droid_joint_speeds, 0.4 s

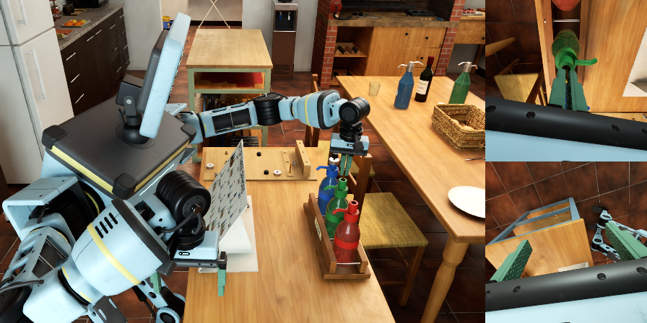R joints 133 58 -74 111 110 -115 -51, 421 -298 359, 0 -1 -100, -94 -34 0, 110. L joints 127 41 -85 62 92 -104 -58, 615 369 288, 1 0 -100, -98 -18 -1, 4. Torso joints 413. Base. Camera 699 -749 941, -31 80 -50, 93 37 2

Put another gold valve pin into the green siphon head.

[0.00, 0.00, 0.00, 0.00, 0.00, 0.00, 0.00, 0.00, -0.04, 0.02, 0.00, 0.04, -0.01, 0.03, 0.01, 1.00, 0.000, 0.000, 0.000, 0.000]
